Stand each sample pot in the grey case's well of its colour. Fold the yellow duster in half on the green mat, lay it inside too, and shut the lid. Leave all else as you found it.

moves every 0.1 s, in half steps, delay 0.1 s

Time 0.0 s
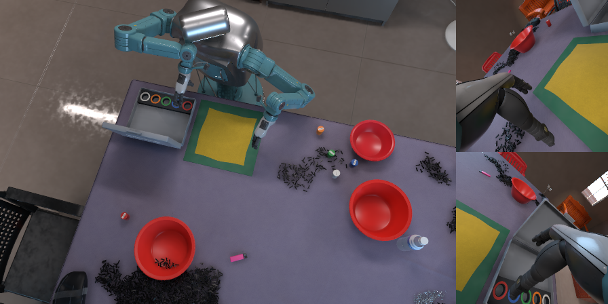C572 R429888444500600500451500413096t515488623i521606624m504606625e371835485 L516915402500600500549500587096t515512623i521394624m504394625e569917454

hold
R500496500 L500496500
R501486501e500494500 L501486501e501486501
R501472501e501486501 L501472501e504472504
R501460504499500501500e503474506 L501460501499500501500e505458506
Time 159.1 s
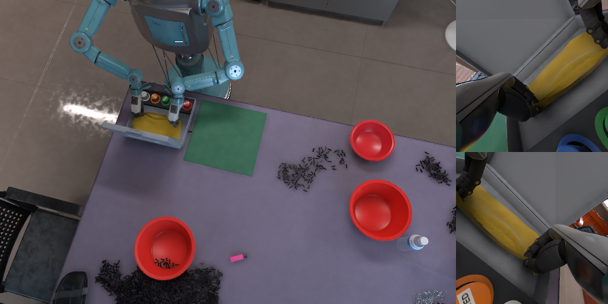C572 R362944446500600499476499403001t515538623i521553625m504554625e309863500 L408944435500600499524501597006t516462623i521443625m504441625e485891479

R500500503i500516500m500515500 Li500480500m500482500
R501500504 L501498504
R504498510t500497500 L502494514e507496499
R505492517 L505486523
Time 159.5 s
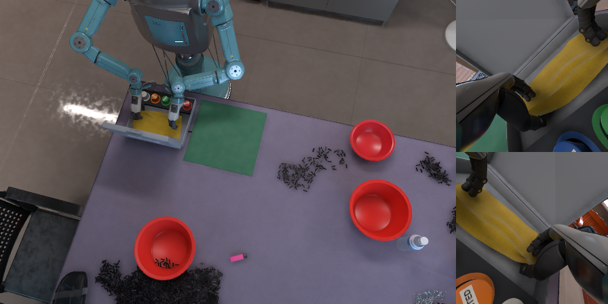C572 R362944447500600499476499403035t515522625i521572625m504572625e309863501 L408944436500600499524501597053t515487624i521419625m504419625e486891479

R505476520 L505464517
R504460516 L504442510
R501436510 L499416501
R495416507 L492400494500502500500e491472467
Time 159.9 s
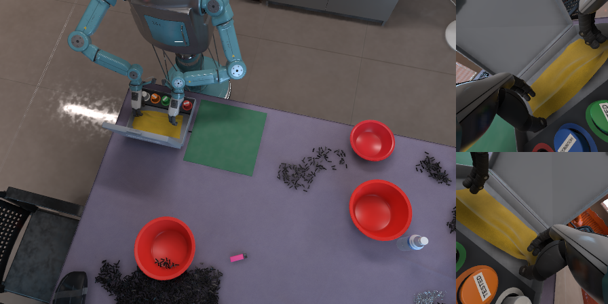C572 R363938451500600499477499403036t515521625i521572625m504573625e306859501 L409934439500600499524502597054t515487624i521419625m504419625e488889477

R478410518500496500500 L479396484500506500500e479464457
R458418531501494501500 L468398475500508500500e468462453
R440432544503492500500 L462400467499510499500
R431448553501488499500 L458402463497512500500
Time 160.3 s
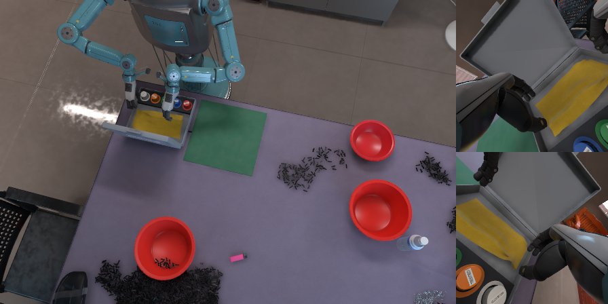C572 R357920456499600499479499402036t515521625i521572625m504573625e295848508 L404912435499600498529502596054t515487624i521419625m504419625e482881468

R430456557501488499500 L456404462499512501500
R436460551503490500500e443460586 L458404463499512501500
R450470541501492501500e461468569 L458404463499512501500
R466480526500494500500 L458404460496512501500
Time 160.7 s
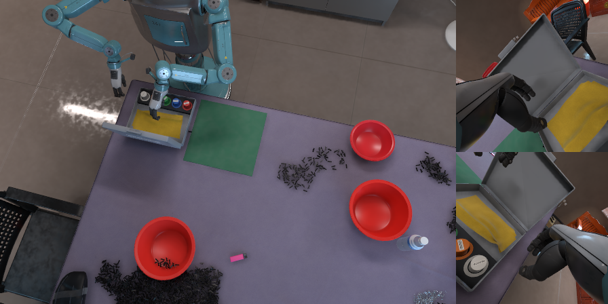C572 R343910467500600500487500401036t515521625i521572625m504573625e283840526 L395892427499600497537504593054t515487624i521419625m504419625e471870460

R483490513 L455408454496512501500
L454414447497512503500
L453428435499510501500
L453442423499508501500
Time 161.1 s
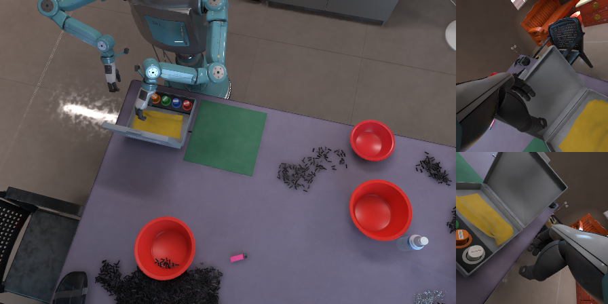C572 R340908470500600499489499401036t515521625i521572625m504573625e281839530 L385873417497600495545506589054t515487624i521419625m504419625e460857455

L454462415
L458482413497504503500
L470496427
L482504448
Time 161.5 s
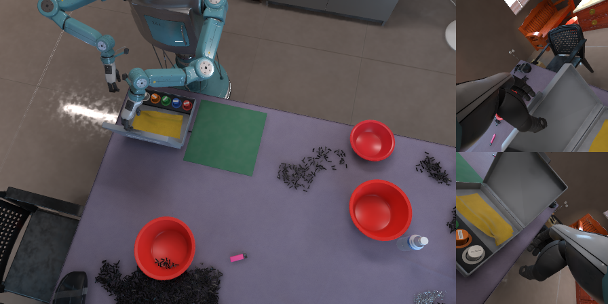C572 R340908470500600500489500401036t515521625i521572625m504573625e281839529 L376866399497600495549506587054t515487624i521419625m504419625e448847454

L491504473
hold
hold
hold
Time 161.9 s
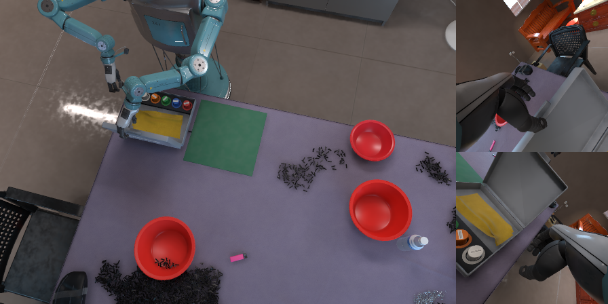C572 R340908470500600499489499401036t515521625i521572625m504573625e281839529 L374866394496600495549507587054t515487624i521419625m504419625e446845455

hold
hold
L501524501e507508499
L501550504499500499500
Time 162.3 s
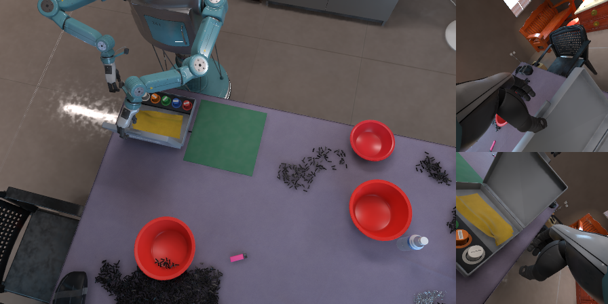C572 R340908470500600499489499401036t515521625i521572625m504573625e281839529 L374868394496600494549507587054t515487624i521419625m504419625e446846455

L503566509
L504564513
L507538529501500499500
L511508547
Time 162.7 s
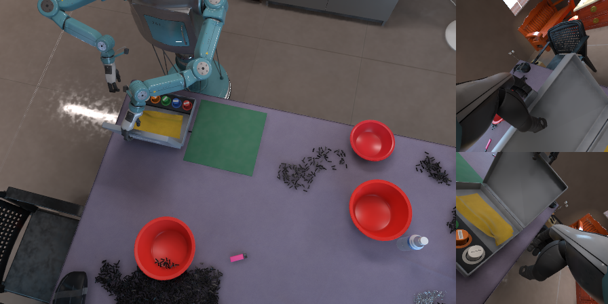C572 R340909469500600500489500401036t515521625i521572625m504573625e281839529 L375880398497600494549507587054t515487624i521419625m504419625e450854456

L513490561501500499500
L516486570504500499500
L518488581506504497500
L522492594507508496500i500501500e533518500
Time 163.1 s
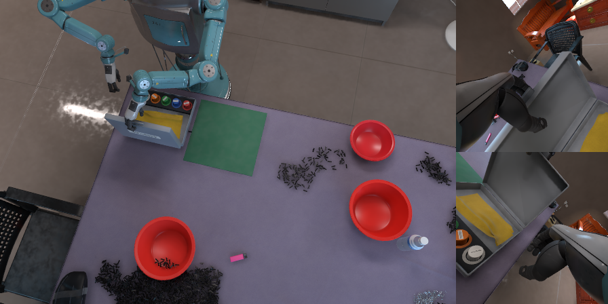C572 R340908469500600500489500401036t515521625i521572625m504573625e281839529 L379877413498600495549505587054t515487624i521418625m504419625e456859456

L522502603506514497500e535522503
L520512607501518499500e537530507
L520526607497522503500i500501500
L520542604490524507500
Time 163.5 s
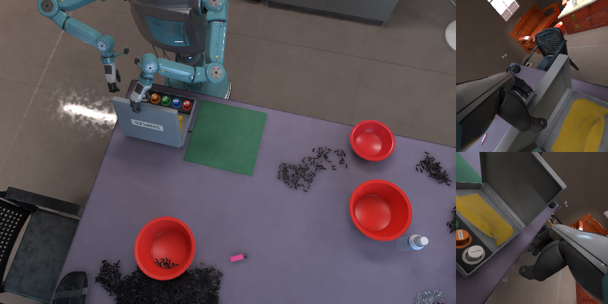C572 R340908470500600500489500401036t515521625i521572625m504573625e281839529 L383880435497600495560506580054t515488624i521419625m504419625e465866457

L522556597485522514500
L521564593482522516500
L521574587482522519500
L520580580481520521500
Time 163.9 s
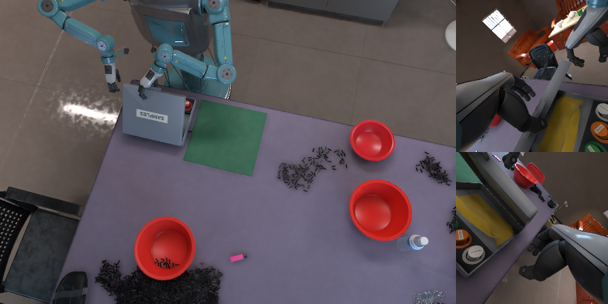C572 R340908470500600499489499401036t515521625i521572625m504573625e281839530 L387893454484597484570523568054t515488624i521419625m504419625e479880467

L519588570482518522500
L518592560482518522500e588542580
L516590550482518522500e581528578
L513586540485518522500e567520575
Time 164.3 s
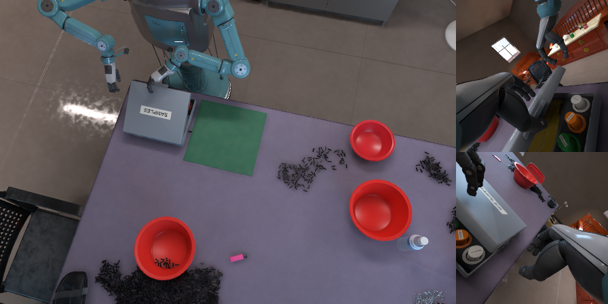C572 R340908470500600499489499401036t515521625i521572625m504573625e281839530 L390911467466590474572543554054t515488624i521419625m504419625e497890483

L510578529488516519500e551518567
L509570522488512517500e535516558
L507556513491510514500e522514548
L505544509494508511500e513512540
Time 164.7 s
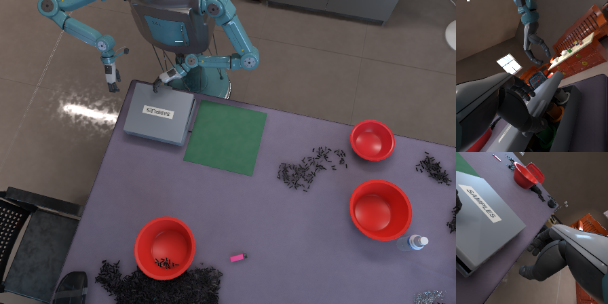C572 R340908470500600499489499401036t515521625i521572625m504573625e281839529 L392926472452583471571556543054t515488624i521419625m504419625e505893496

L504534504494506508500
L503528503495506507500
L501520501
L500512500499502501500t499499500
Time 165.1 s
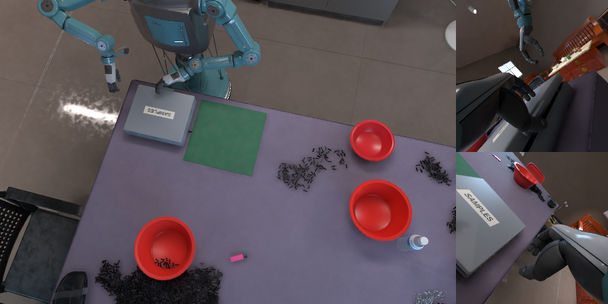C572 R340908470500600499489499401036t515521625i521572625m504573625e281839529 L392932473447579471570561538054t516488624i521419625m504419625e506895503

L500506500499502501500
L500504500
L501506499
L500508500499500501500
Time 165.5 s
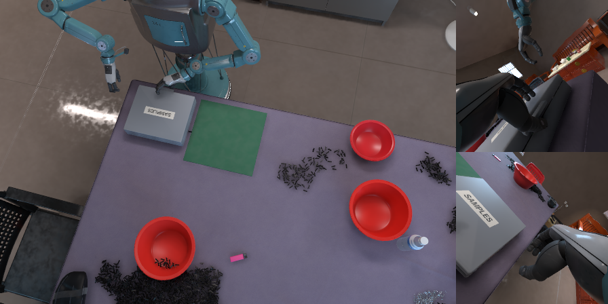C572 R340908470500600499489499401036t515521625i521572625m504573625e281839529 L392933473446579470569562537054t516488624i521419625m504419625e506896504

L501506501t498499500
L503504503500502503500
L511500515t500500501
L520494525500500500500t501500500
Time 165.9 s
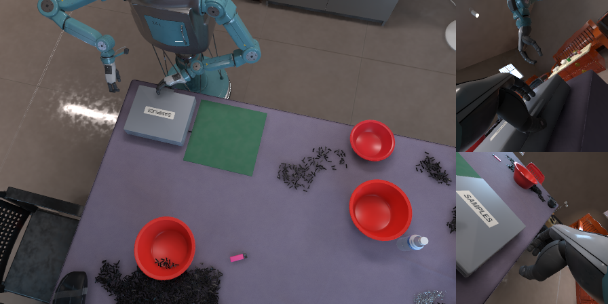C572 R340908469500600500489500401036t515521625i521572625m504573625e281839529 L393934474444578471569563536054t514487625i521419625m504419625e507897507

L530476518
L541456500
L555440479503496497500
L562432461506492492500
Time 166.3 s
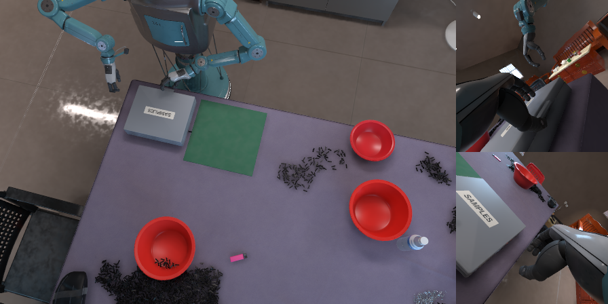C572 R340908470500600499489499401036t515521625i521572625m504573625e281839529 L402926475446579470569562538054t515487624i521419625m504419625e516889506

L561438449510486485500
L559452440516480479500
L558460438519478477500e525428442
L556464440518478475500e518430448
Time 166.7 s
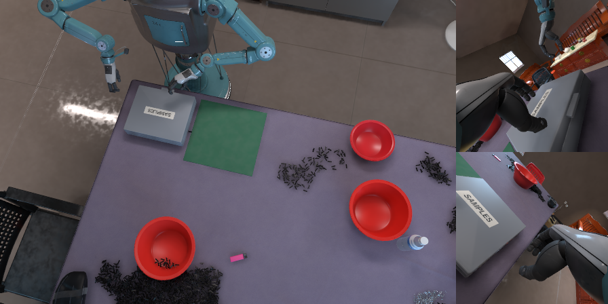C572 R340909470500600500489500401036t515521625i521572625m504573625e281839529 L415915463461588473571547553054t515487624i521419625m504419625e524874493

L553466443518478475500
L549468447518480478500
L538476459513484482500
L527484473509488486500
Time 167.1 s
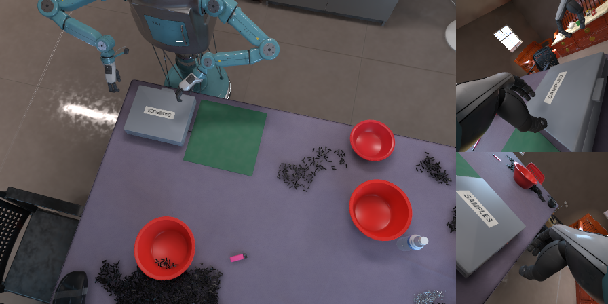C572 R340908470500600500489500401036t515521625i521572625m504573625e281839529 L426909452479596480568529567054t515487624i521419625m504419625e526863486

L512492486
L503496494
hold
hold
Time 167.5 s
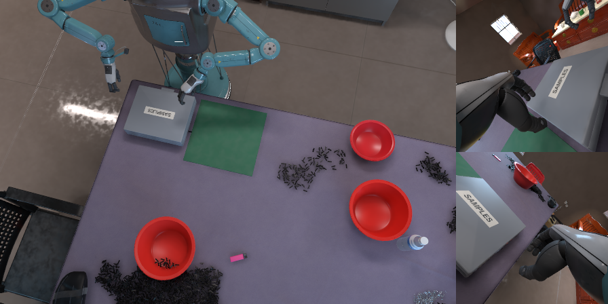C572 R340908470500600500489500401036t515521625i521572625m504573625e281839529 L428908450483597481567526569054t515487624i521419625m504419625e526861485

L500500500
hold
hold
hold
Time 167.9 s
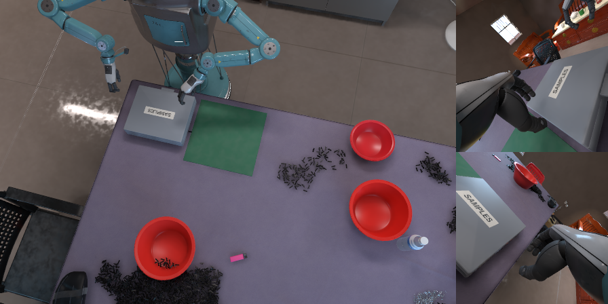C572 R340908470500600499489499401036t515521625i521572625m504573625e281839529 L428908450483597481567526569054t515487624i521419625m504419625e526861485

hold
hold
hold
hold
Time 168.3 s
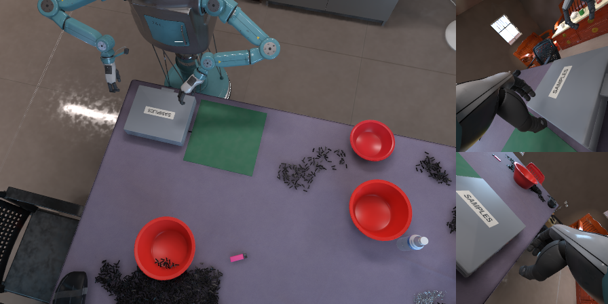C572 R340908470500600499489499401036t515521625i521572625m504573625e281839529 L428908450483597481567526569054t515487624i521419625m504419625e526861485

done
